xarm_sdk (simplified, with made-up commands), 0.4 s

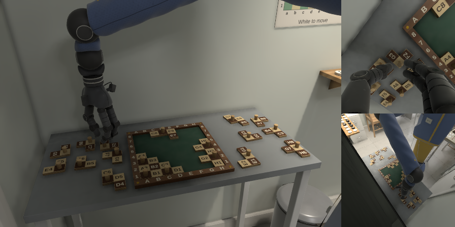R 865 79 58, 0 1 -100, -94 -34 0, 26, tips 0 -25 177, 15 24 178, -15 23 178. Camera 96 300 514, 75 -49 -45, -56 -83 -2
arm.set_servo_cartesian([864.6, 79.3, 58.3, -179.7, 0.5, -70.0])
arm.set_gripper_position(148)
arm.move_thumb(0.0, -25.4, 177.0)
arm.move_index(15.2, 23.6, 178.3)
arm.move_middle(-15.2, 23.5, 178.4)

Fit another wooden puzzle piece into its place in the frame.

arm.set_servo_cartesian([864.7, 78.2, 38.7, -179.7, 0.4, -70.0])
arm.set_gripper_position(43)
arm.move_thumb(0.0, -14.9, 177.0)
arm.move_index(15.2, 15.2, 178.3)
arm.move_middle(-15.2, 13.1, 178.5)
